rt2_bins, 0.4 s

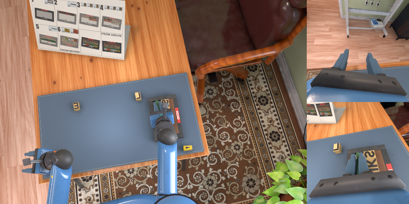R 555 -301 790, 79 -4 -61, -5 -100 0, 11. L 426 269 851, 22 76 -62, 96 -28 0, 54. Base. Camera 115 -167 2211, 31 -8 -95, -24 -97 0

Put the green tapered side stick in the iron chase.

0 128 128 126 128 129 128 231 128 128 128 128 128 128 108 128 128 128
